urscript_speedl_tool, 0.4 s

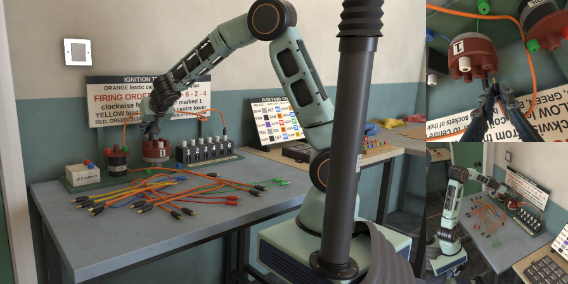R -232 227 1157, -37 55 75, -90 0 -44, 13. Base. Camera 387, 0 23 97, 100 -2 0

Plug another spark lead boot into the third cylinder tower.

speedl(in_tool([0.008, 0.008, 0.009, -0.02, -0.01, 0.03]), a=5)
rq_move(255)
set_base([0.000, 0.000, 0.000])
